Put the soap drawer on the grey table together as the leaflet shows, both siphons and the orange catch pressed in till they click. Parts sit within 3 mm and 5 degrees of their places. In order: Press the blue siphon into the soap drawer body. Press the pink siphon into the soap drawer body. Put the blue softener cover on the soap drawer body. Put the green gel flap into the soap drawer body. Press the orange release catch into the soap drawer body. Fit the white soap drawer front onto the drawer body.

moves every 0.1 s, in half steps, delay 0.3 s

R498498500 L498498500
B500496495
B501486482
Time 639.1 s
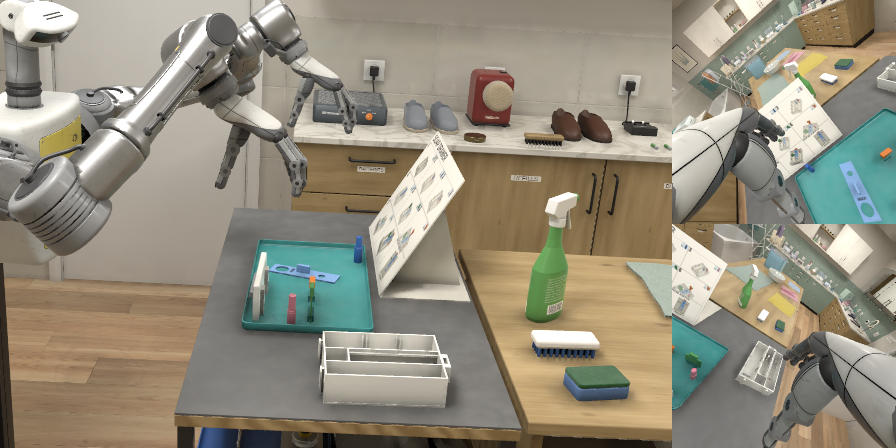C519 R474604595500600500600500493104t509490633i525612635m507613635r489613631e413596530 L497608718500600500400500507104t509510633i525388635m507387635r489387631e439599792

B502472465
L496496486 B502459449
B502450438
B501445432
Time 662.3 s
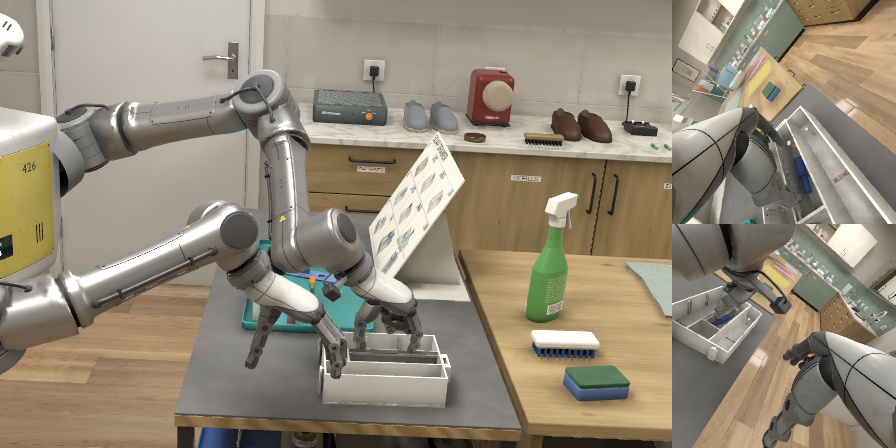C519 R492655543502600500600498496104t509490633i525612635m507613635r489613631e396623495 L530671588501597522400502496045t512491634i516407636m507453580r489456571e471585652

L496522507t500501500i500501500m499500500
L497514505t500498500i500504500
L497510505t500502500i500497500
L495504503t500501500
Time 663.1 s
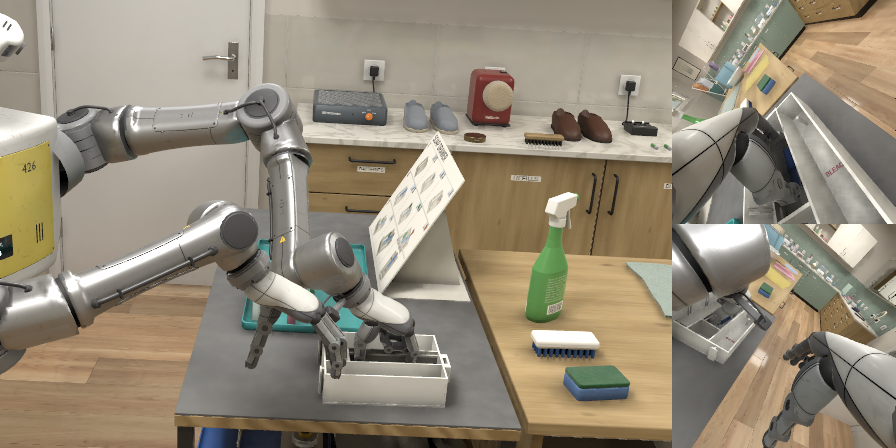C519 R492655543502600500600498496104t509490633i525612635m507613635r489613631e396623495 L530680590501597523400502495037t513486634i516413635m506453580r489456571e473591653

hold
hold
L502496500
L506496501500498500500
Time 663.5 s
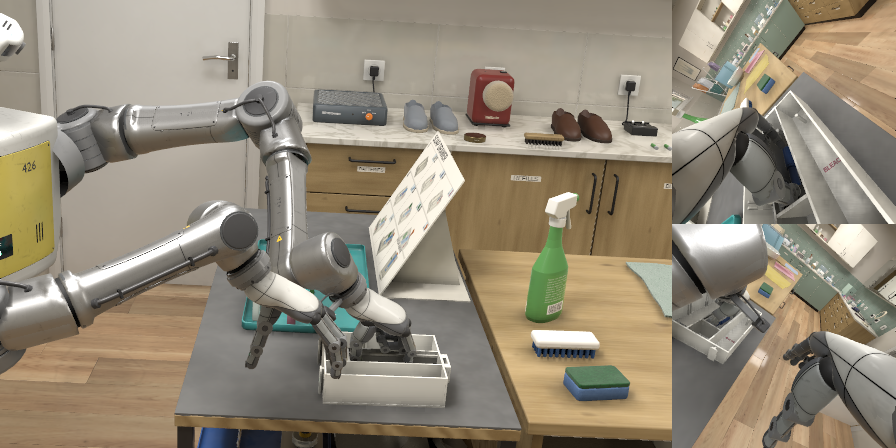C519 R492655543502600500600498496104t509490633i525612635m507613635r489613631e396623495 L529681590501597523400502495038t513486634i516412635m506453580r489456571e472589653

L506498501
L505500503500498500500
L501504502500498502500
L501506502
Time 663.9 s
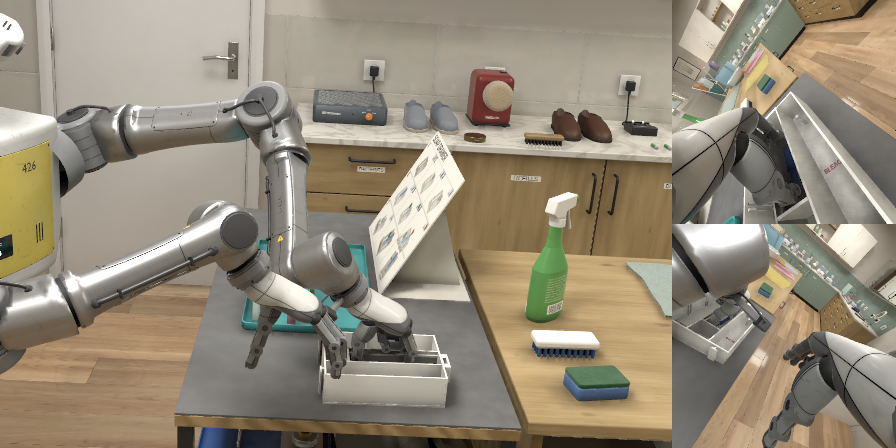C519 R492655543502600500600498496104t509490633i525612635m507613635r489613631e396623495 L530680590501597523400502495038t513486634i516412635m506453580r489456571e472590652

L500506502i500499500
hold
L493500502i500498500
L491498502
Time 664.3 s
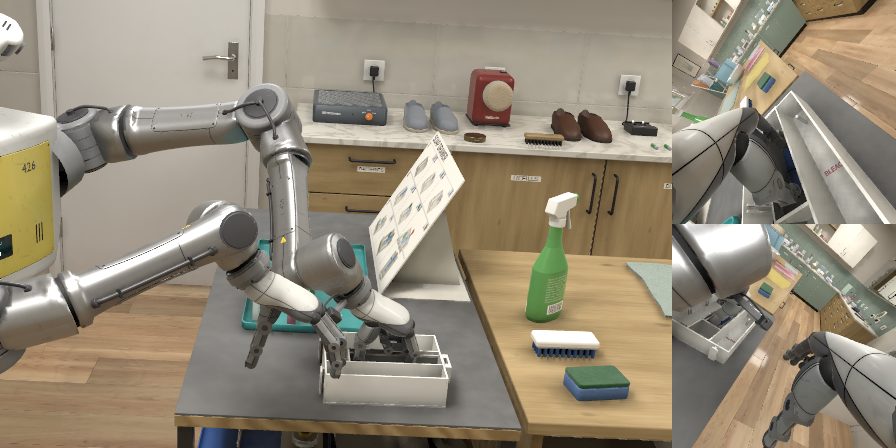C519 R492655543502600500600498496104t509490633i525612635m507613635r489613631e396623495 L530681590500597523400501493038t513487634i516413635m506453580r489456571e472591652

L491498502i500499500
L492498500i500501500
Li500501500
hold
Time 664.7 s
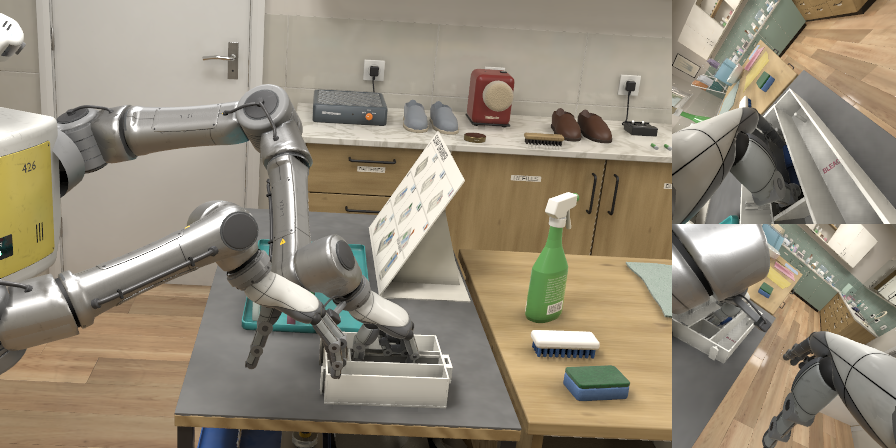C519 R492655543502600500600498496104t509490633i525612635m507613635r489613631e396623495 L530682590500597523400501493039t512487634i516411635m506453580r489456571e472591652

hold
hold
L498498501502502499500t500503500i500498500
L498498500502504499500
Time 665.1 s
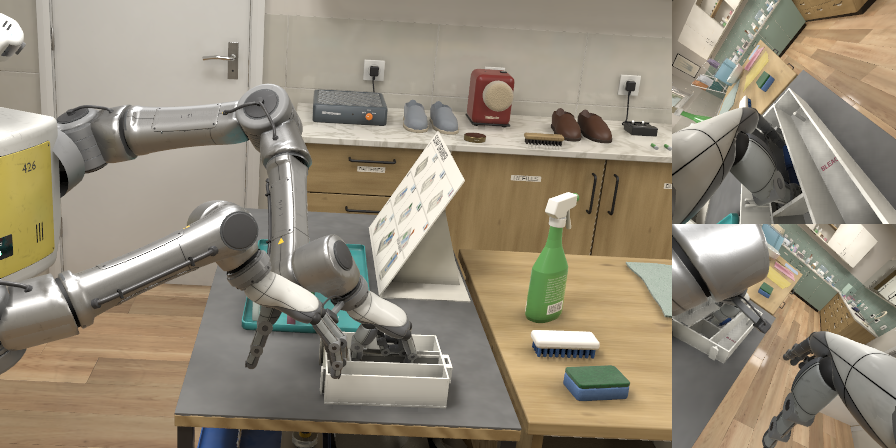C519 R492655543502600500600498496104t509490633i525612635m507613635r489613631e396623495 L529682590500597523400501493038t513486634i516411635m506453580r489456571e472591652

L498500500502506499500
L498504501t500502500
L498506501500504498500t500502500
L498508501
L498508501
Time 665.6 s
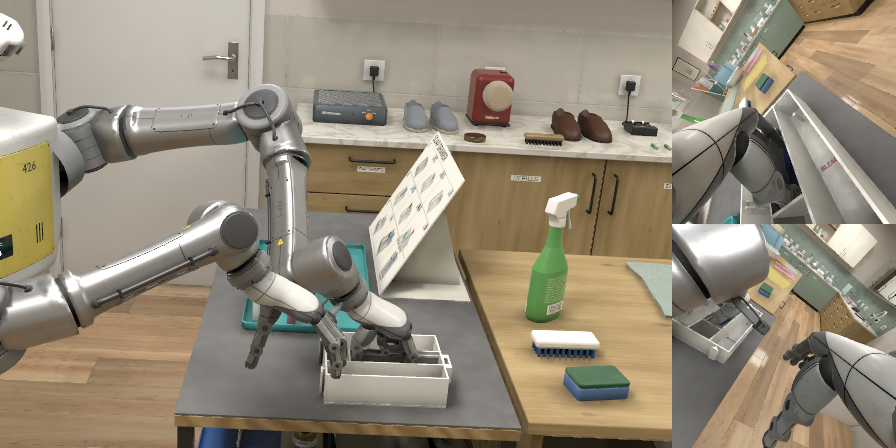C519 R492655543502600500600498496104t509490633i525612635m507613635r489613631e396623495 L529682590501597524400502496041t512488634i516410635m506453580r489456571e472591652

L498506501500502500500
L498502501m501500500
hold
hold
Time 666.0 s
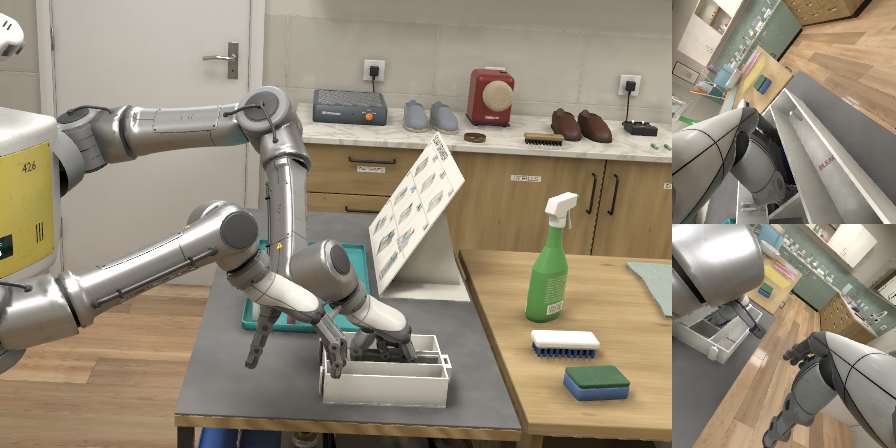C519 R492655543502600500600498496104t509490633i525612635m507613635r489613631e396623495 L529684590502597524400503498042t512489634i516410635m506453580r489456571e473592652

hold
Lt500499500i500504500
L497500503t500497500i500505500
Li500505500
Lt499500500i500501500
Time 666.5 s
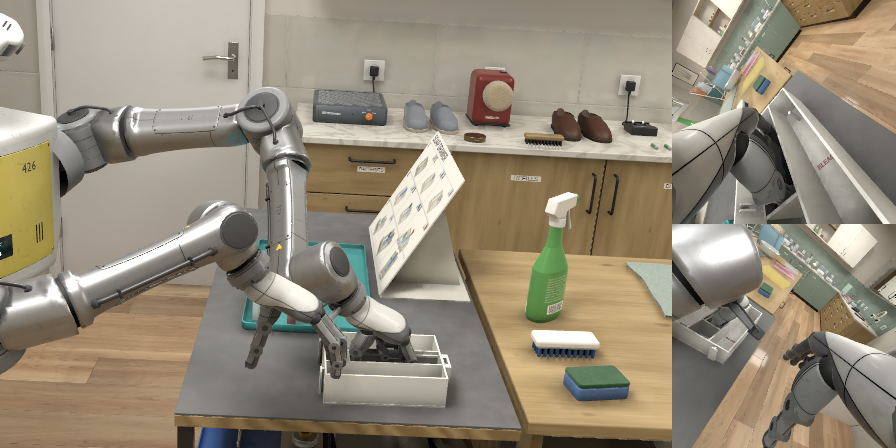C519 R492655543502600500600498496104t509490633i525612635m507613635r489613631e396623495 L529684590502597524400503499042t512489634i516410635m507453580r489456571e473592652

Lt500496500i501505500m500500499r500500499
Lt500491499i501510499m500500496r500500497
Lt500489499i501511499
Lt501488499i501511499m500500497r500500497
Lt500488499i500511499m500500497r500500497
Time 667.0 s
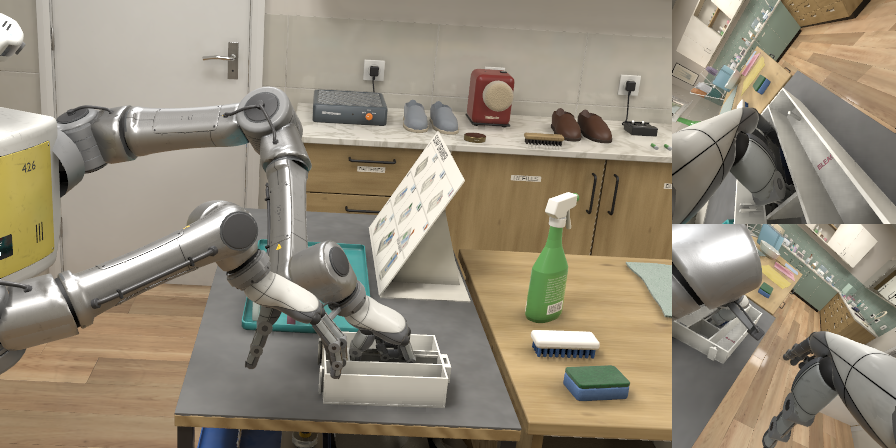C519 R492655543502600500600498496104t509490633i525612635m507613635r489613631e396623495 L529684590502597525400503499040t512489634i516413635m507453580r489456571e473592652

Lt500489499m500500497r500500497
L500500502t500489499m500500497r500500497
Lt500489499i501511499m500500497r500499497
Lt500489499m500500497r500499497
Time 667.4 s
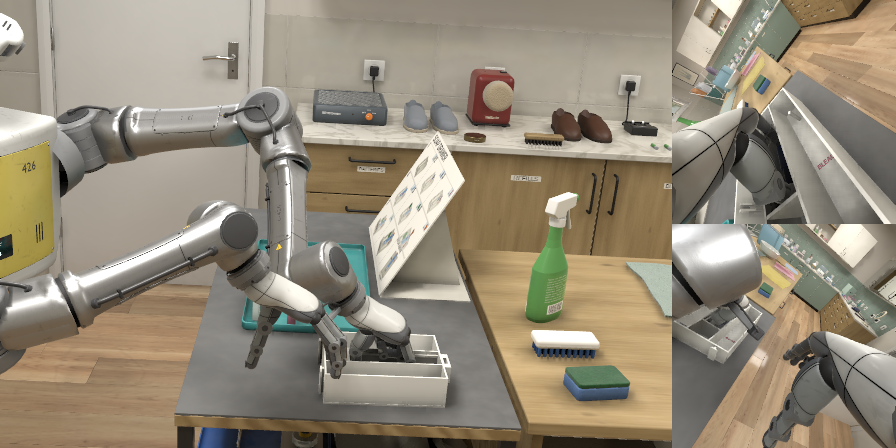C519 R492655543502600500600498496104t509490633i525612635m507613635r489613631e396623495 L529684590502597525400503499036t513486634i516416635m507452575r489456567e473592652

L498498501t500489499m500500497r500499497
L498492500t500489499m500500497r500499497
L499482498t500488499m500500497
L499468494t500488499m500499498r500499499
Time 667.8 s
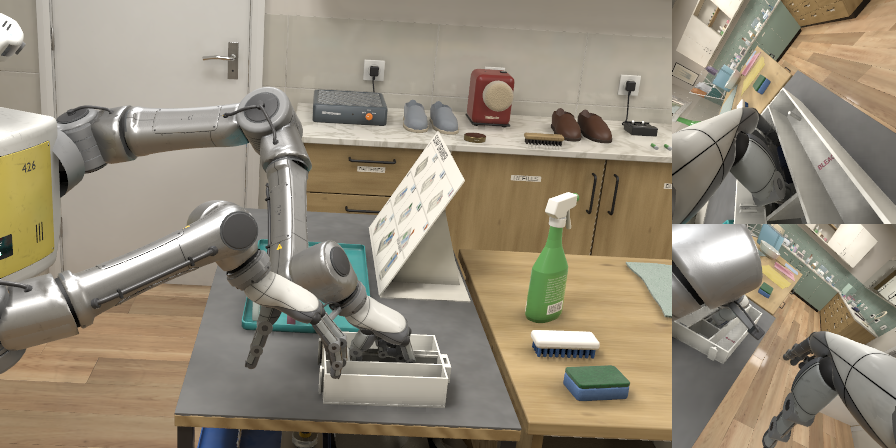C519 R492655543502600500600498496104t509490633i525612635m507613635r489613631e396623495 L529684590502597524400502499037t512487634i516416635m507452571r489455563e473592652

L500454492t500488499r500499499e492478490
L501440488t500488499m500499499
L500434492498506500500t500488499
L501440506496514499500t500488499
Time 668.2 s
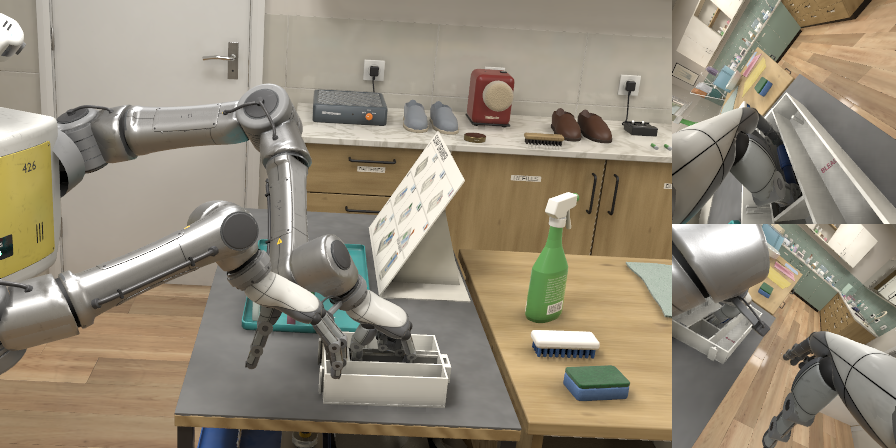C519 R493655543502600500600498496104t509490633i525612635m507613635r489613631e396623495 L529680589502597524400502499037t512487634i516416635m507452568r489454561e472591652

L505452530494524501500t500488499
L511468550493532502500t500488499
L514482563493536504500t500488499e505486596
L516492572491538504500t500488499e502492601
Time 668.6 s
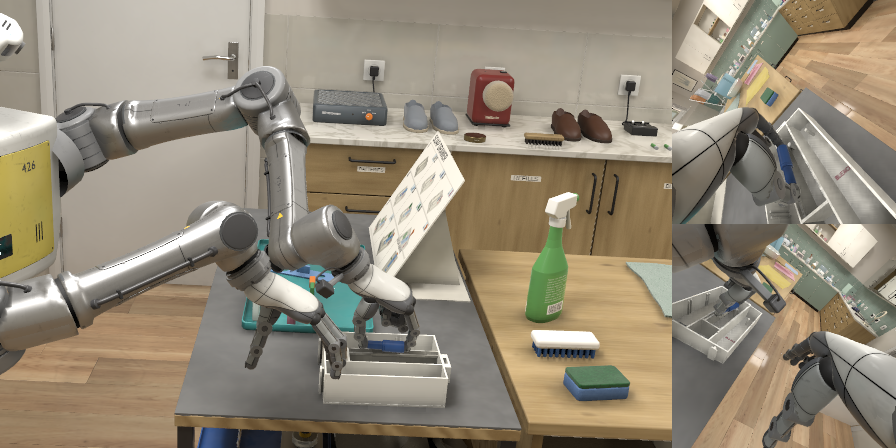C519 R492655543502600500600498496104t509490633i525612635m507613635r489613631e396623495 L530668588504597522400503505037t512487634i516416635m507451567r489453560e471583655

L515494574490538506500t500488499
L515498576492538506500t499488499
L517498576492538506500t499488499
L517500576492538506500t499488499
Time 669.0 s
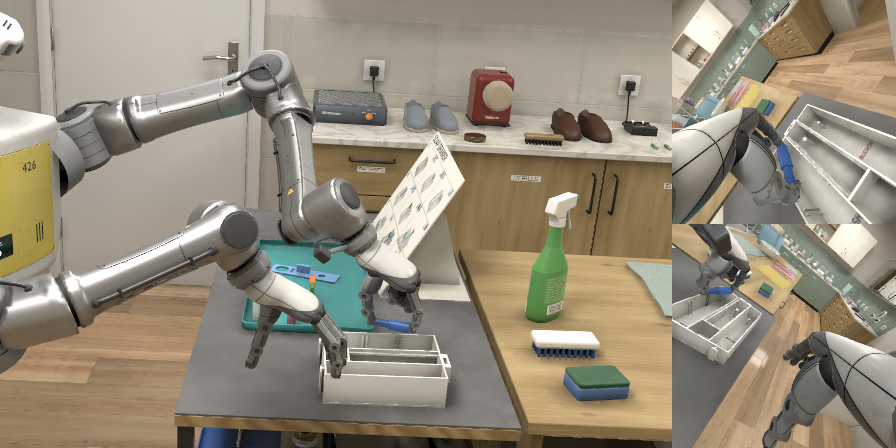C519 R493655543502600500600498496104t509490633i525612635m507613635r489613631e396623495 L533665601507598516405502530037t512487634i516416635m507451567r489453560e472579674

L517500576492538508500t499488499
L517502574494538509500t499488499e485498552
L516508572494538509500t499488499e487494536
L516516568494538507500t499488499
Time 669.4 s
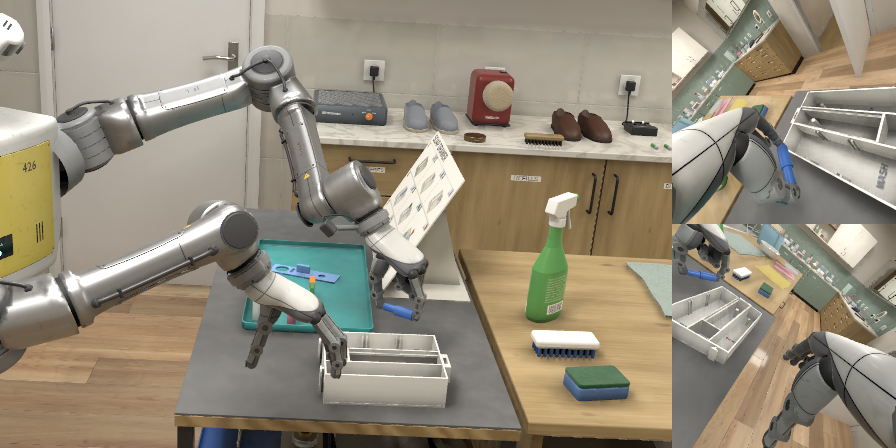C519 R493655543502600500600498496104t509490633i525612635m507613635r489613631e396623495 L537665616506599509417500555037t512487634i516416635m507451567r489453560e470580694

L514530559494534507500t499488499
L509552547496532507500t499488499
L505560532499526506500t499488499
L501556515500516502500t499488499
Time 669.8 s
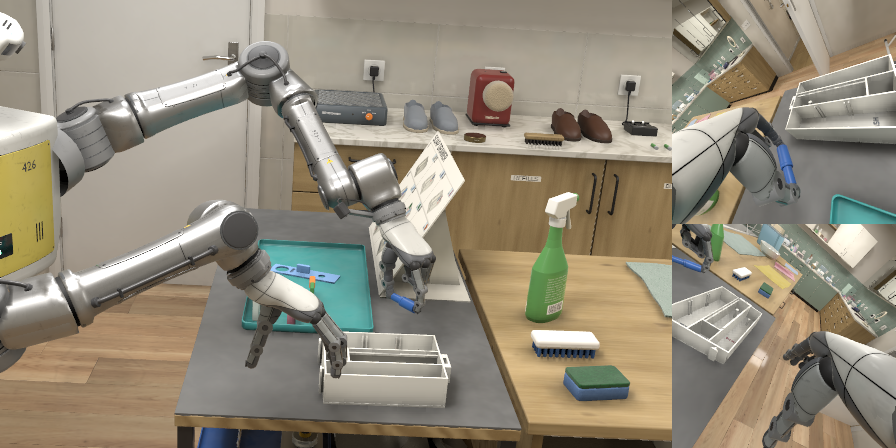C519 R492655543502600500600498496104t509490633i525612635m507613635r489613631e396623495 L540667630502600504434499575037t512487634i516416635m507451567r489453560e466579705

L497538503t499488499
L494520499t499488499
L496504499t499488499
Lt499488499
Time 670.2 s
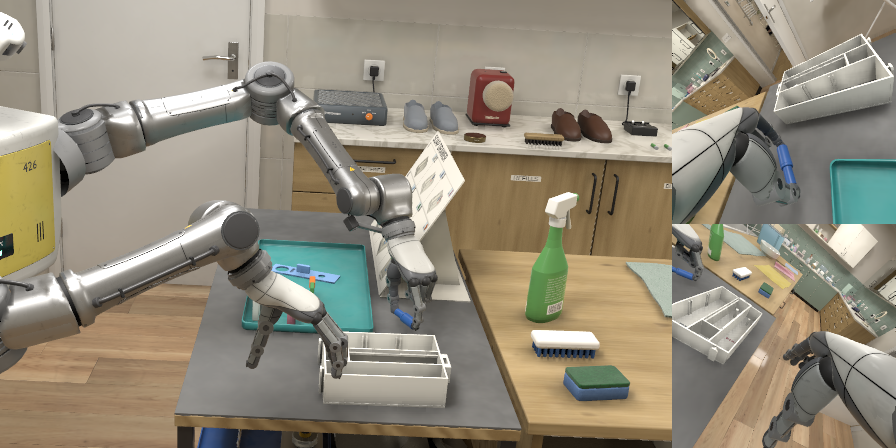C519 R493655543502600500600498496104t509490633i525612635m507613635r489613631e396623495 L542679636499600502447498585037t512487634i516416635m507451567r489453560e468590709

Lt499488499
Lt499488499
Lt499488499
Lt499488499
Lt499488499
Lt499488499
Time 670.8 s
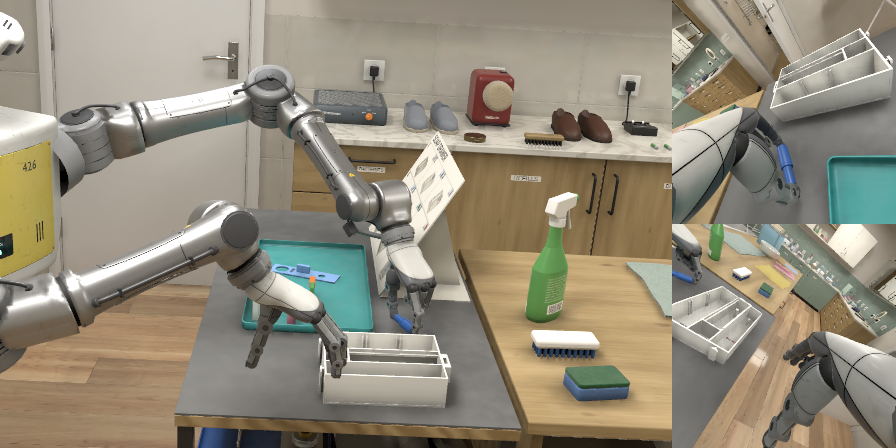C519 R493655543502600500600498496104t509490633i525612635m507613635r489613631e396623495 L542681636500600502447498585037t512487634i516416635m507451567r489453560e469592708

Lt499488499
L495496497t499488499i502510499
Lt499488499
Lt498488499
Lt498489499
Lt498489499
L496500499t499489499
L496506499t499489499
L496514499t499489499e507510487
L498516500t499489499e507512487
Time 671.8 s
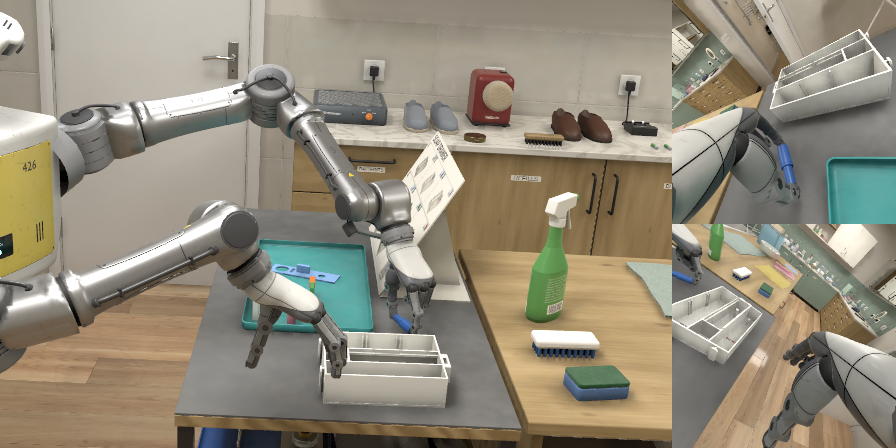C519 R493655543502600500600498496104t509490633i525612635m507613635r489613631e396623495 L542681635500600502447498585037t512487634i517416635m507451567r489453560e469591708

L498514500500500500500t499489499e507514489
L496510499t499489499e507512489
L496504499t499489499i500510499
L496502499t499488499
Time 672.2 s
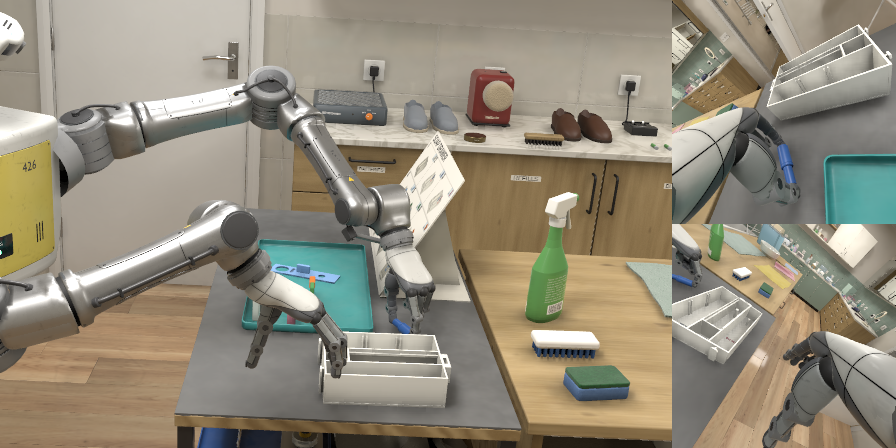C519 R493655543502600500600498496104t509490633i525612635m507613635r489613631e396623495 L542683635500600502447498585037t512487634i517416635m507451567r489453560e469592707

Lt499488499
Lt499488499
Lt500489499
Lt499491499i500507499
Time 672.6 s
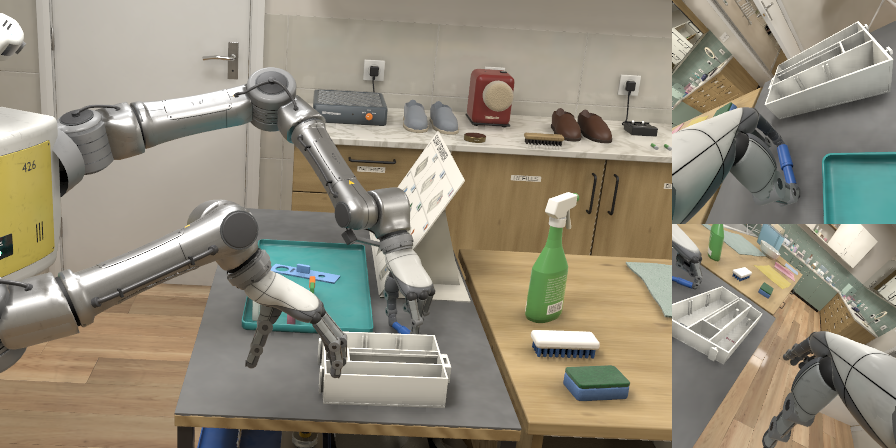C519 R492655543502600500600498496104t509490633i525612635m507613635r489613631e396623495 L541685635500600502447498585037t512487634i517416635m507451567r489453560e470593707

Lt500497500i500502500
Lt500501500i500499500
hold
Li500499500
Lt500501500i500498500
Lt500502500i500496500
Lt499507500i500489500m500501504r500501503
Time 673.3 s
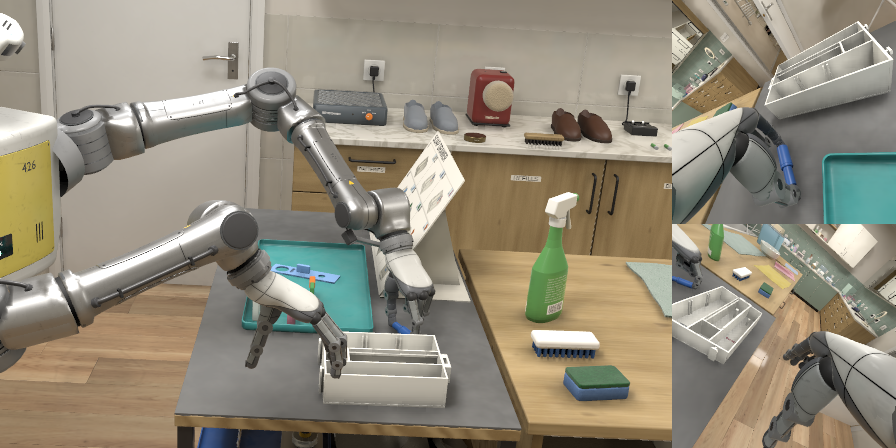C519 R492655543502600500600498496104t509490633i525612635m507613635r489613631e396623495 L542685635500600502447498585039t512489634i517416635m507451567r489453560e470593707

Li500486500m500502507r500503506
Li500485500m500502508r500503508
Lt500500499i500490500m500501508r500502507
Lt500498500r500500505
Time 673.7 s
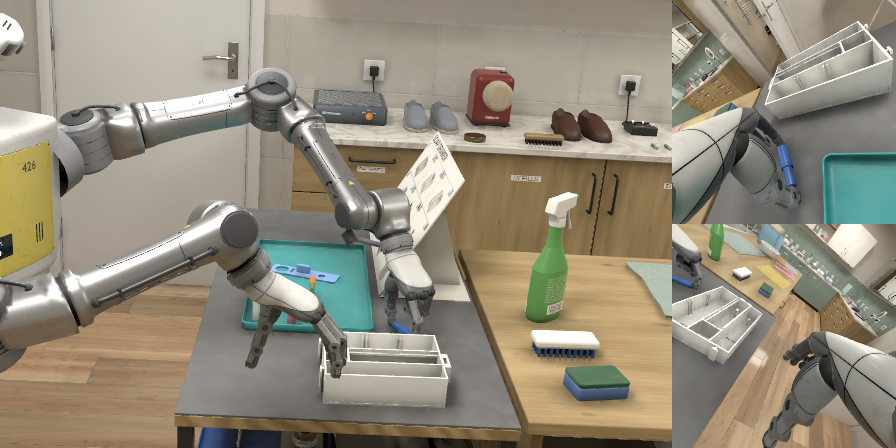C519 R493655543502600500600498496104t509490633i525612635m507613635r489613631e396623495 L542685635500600502447498585046t511493634i517411635m507452570r489454561e470593707

Lr500500503
Li499499500m500499502
Li499501500
Li499502500
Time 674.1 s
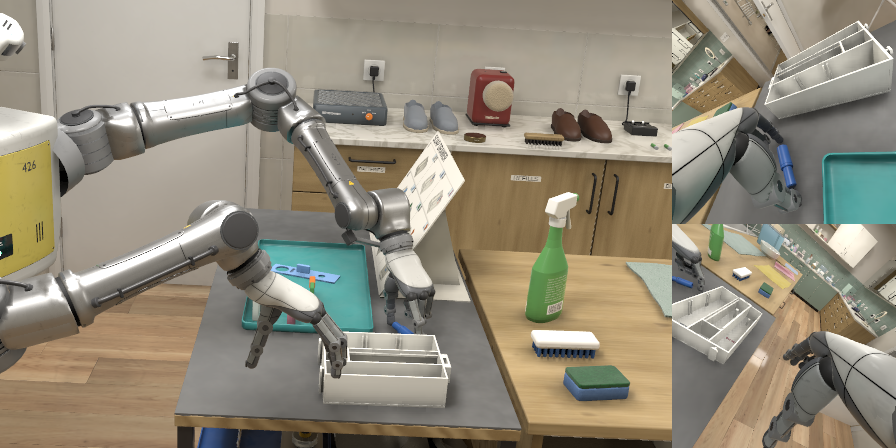C519 R493655543502600500600498496104t509490633i525612635m507613635r489613631e396623495 L542685635500600502447498585052t511494634i517399635m507454579r489456570e470593707

Li500503500
Li500504500
Li500504500
Li500505501
Li500505501
Li501505501
Li501506500
L498496501
L496492501
L496480501i500503500
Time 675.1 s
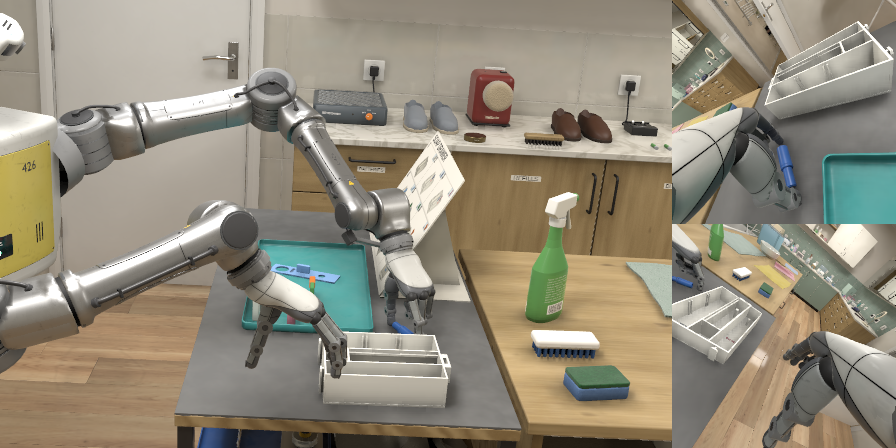C519 R492655543502600500600498496104t509490633i525612635m507613635r489613631e396623495 L542685635500600501447499585050t511493634i516402635m507453580r489457571e470593707

L496470499i500499500
L496464499i500497500
L496466499
L496478499
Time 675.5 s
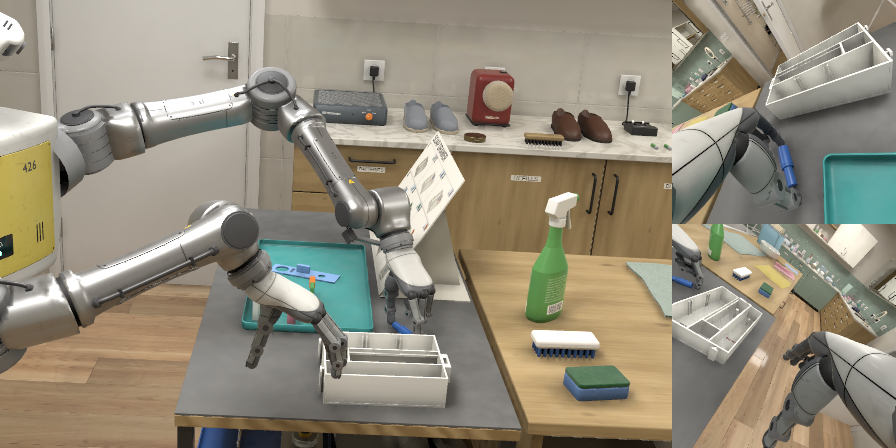C519 R493655543502600500600498496104t509490633i525612635m507613635r489613631e396623495 L542684635499600502447498585048t511494634i517407635m507453580r489457571e469592707

hold
hold
hold
L498482500t501498500i500504500
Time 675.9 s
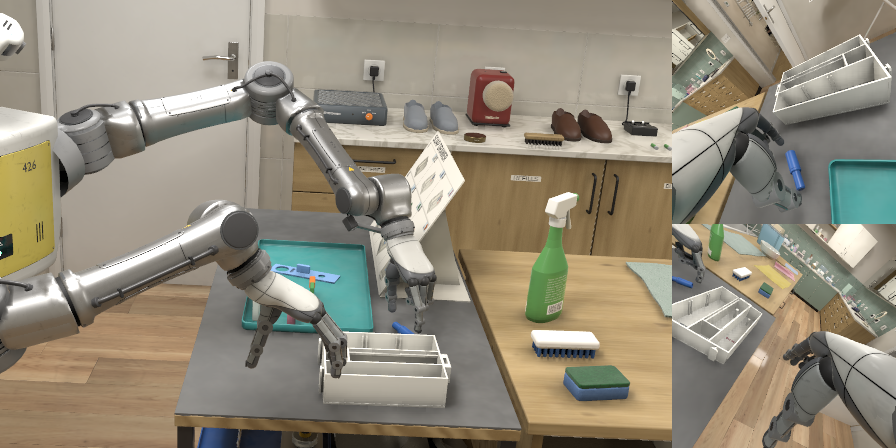C519 R493655543502600500600498496104t509490633i525612635m507613635r489613631e396623495 L541678635500600502447498585049t511494634i517405635m507453580r489457571e468590709

L498466500500498502500t501494500i500508500
L498454501497488505500t502491500i500510500e495478497
L498452501494476507500t502490500i500511500
L498460501491466510500t502490500i500511500
L497474503489464510500t502492500i500511500
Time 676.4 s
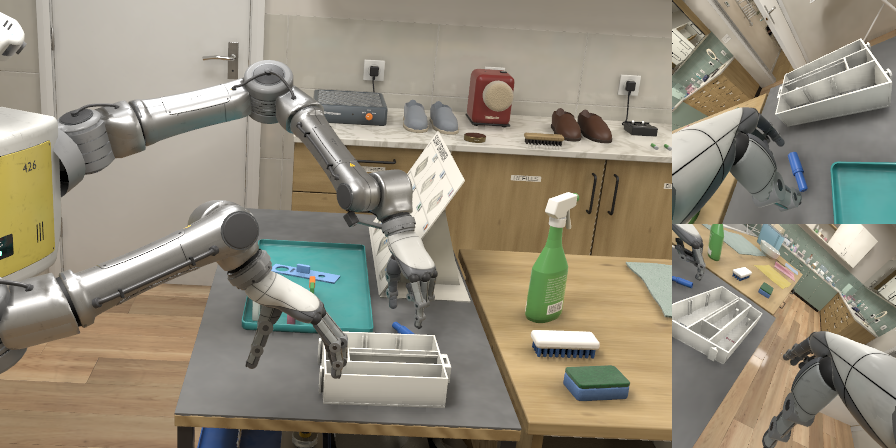C519 R493655543502600500600498496104t509490633i525612635m507613635r489613631e396623495 L542675635499600502446498584045t512491634i517408635m507453580r489457571e468589709

L496484507489464510500t501493500i500505500
L496488507489464510500t501493500i499505500
L496492507487462509500t500501500i500503500
L494494507486462507500t500496499i501509498m500500498r500500498e494494507
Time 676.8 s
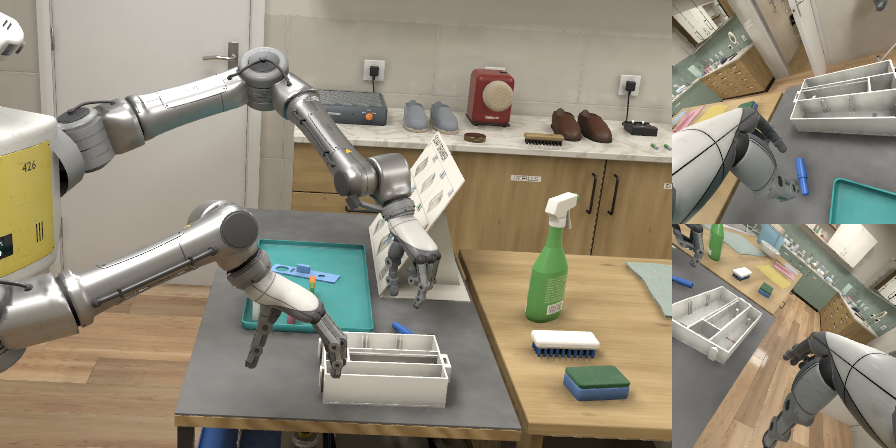C519 R492655543502600500600498496104t509490633i525612635m507613635r489613631e396623495 L541667636493600495430498571026t514479634i517422635m507453580r489457571e465582710

L494496507486464507500t500499500i500501500m500501500r500500501e496510517
L494500507486464507500t500499500i499500500r500500501e498526526
L494500507485462504500t500497500i500502500m499500500r500500501e497530530
L494500509485462503500t500500501i500499500m500499500
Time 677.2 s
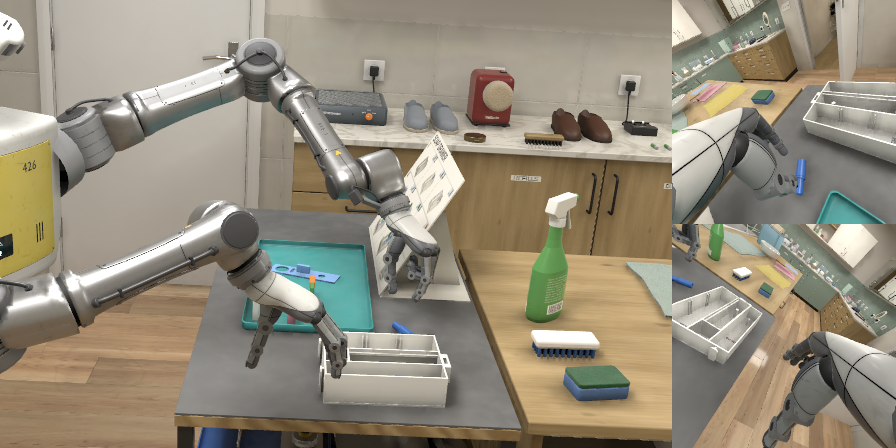C519 R493655543502600500600498496104t509490633i525612635m507613635r489613631e396623495 L541666637489598484414499550019t514476634i517428635m507453580r489457571e463579711

L494498509485462503500t500499500i500499500
L492498506483462502500t500499500i499497500m500500501
L492500506483464502500
L494502507484464500500i500499500
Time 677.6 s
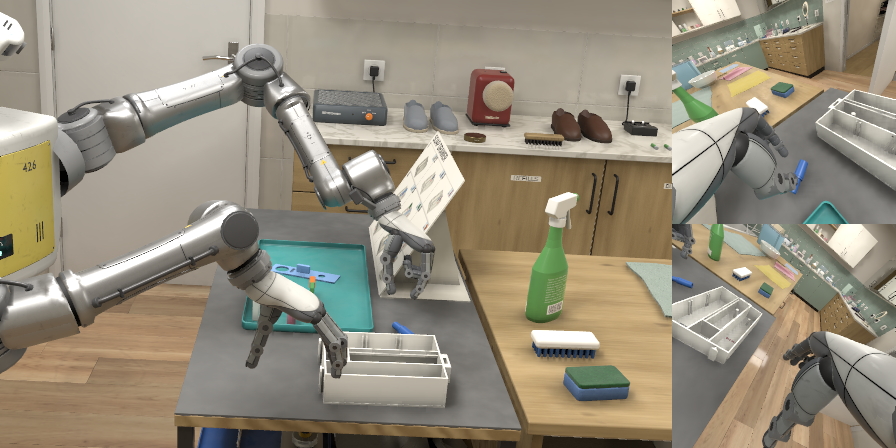C519 R493655543502600500600498496104t509490633i525612635m507613635r489613631e396623495 L541666638491595471403499526015t515473634i517430635m506453579r489457571e462583718

L493504504484462498500
L493508504484462498500
L493512504484464498500
L493518504484464496500
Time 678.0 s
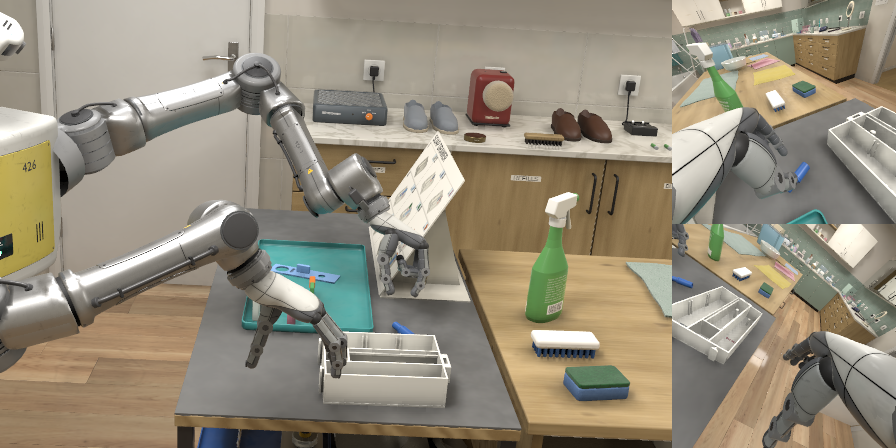C519 R493655543502600500600498496104t509490633i525612635m507613635r489613631e396623495 L540666639499592460400499500016t515472634i516427635m507453580r489457571e460589725

L493528504487464495500e509532498
L491536502487468495500
L494538501491476496500
L494538501493482496500
